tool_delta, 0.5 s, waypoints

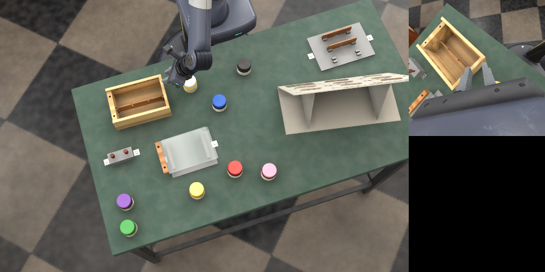R -204 1527 755, -56 81 15, 26 1 97, 26. Base. Camera 1652, -4 94 33, 100 5 0

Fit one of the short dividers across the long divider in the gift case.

R411595427461500556500 B500500500
